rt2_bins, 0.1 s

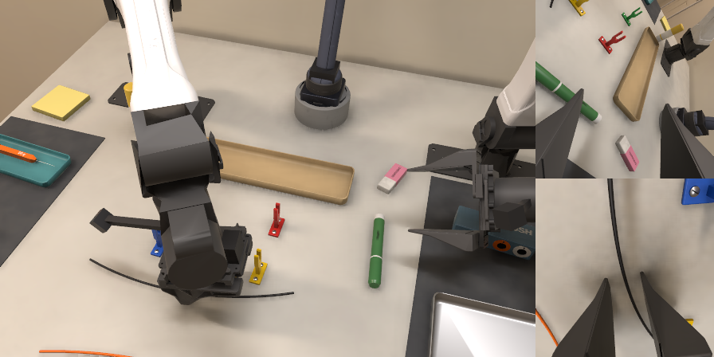R 430 -78 13, -2 15 -99, -99 -13 0, 30. L 268 187 108, -4 -93 -37, -72 -23 66, 75. Camera 742 140 604, -66 -22 -72, -31 95 -1

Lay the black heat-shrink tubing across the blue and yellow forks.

0 128 128 128 128 128 127 248 128 128 128 128 128 128 0
